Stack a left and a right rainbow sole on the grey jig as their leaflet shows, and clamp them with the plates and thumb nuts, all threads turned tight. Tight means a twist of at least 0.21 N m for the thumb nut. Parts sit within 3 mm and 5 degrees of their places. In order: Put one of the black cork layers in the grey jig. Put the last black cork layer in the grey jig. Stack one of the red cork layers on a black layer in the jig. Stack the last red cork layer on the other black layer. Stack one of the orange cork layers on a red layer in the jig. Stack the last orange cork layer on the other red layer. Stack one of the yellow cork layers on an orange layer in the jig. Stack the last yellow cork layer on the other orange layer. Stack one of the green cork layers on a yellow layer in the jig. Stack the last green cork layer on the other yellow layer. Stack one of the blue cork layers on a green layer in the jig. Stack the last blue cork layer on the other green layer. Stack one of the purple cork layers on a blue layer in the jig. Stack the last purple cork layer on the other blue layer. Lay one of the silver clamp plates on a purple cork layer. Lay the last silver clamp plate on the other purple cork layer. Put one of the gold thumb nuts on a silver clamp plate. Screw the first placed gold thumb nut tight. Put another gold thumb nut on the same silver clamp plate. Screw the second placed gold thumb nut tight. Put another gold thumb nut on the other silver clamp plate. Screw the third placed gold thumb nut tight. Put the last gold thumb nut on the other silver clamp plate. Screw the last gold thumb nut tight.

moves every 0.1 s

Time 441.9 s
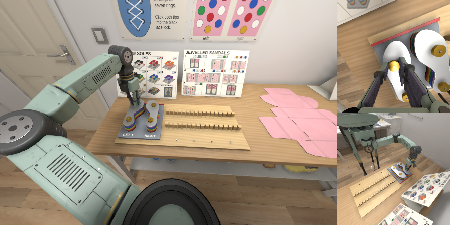C545 R453602370500600500587500450025e423556286 E503545

R501499500500557500500
R501499500500556500500e500500500
R501499500500557500500
R501499500500557500500
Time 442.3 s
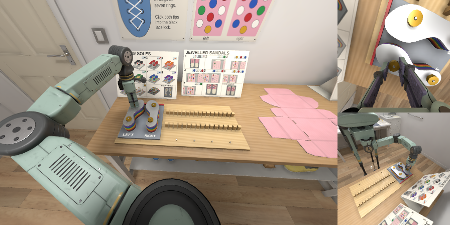C545 R453602370500600500521500402026e423558286 E503545

R501499499500557500500e500501501
R500500499499558500500e501492498
R499500500500558500500
R499500500500557500500
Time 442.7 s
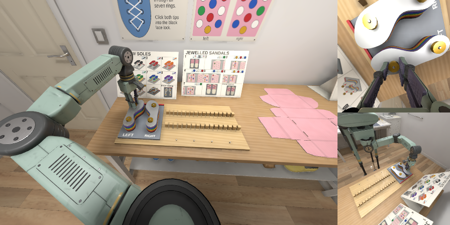C545 R453602370500600500443500418025e423558286 E503545

R499500501500560500500e500504501
R500500501500556500500e501494498
R500500499500536500500
hold
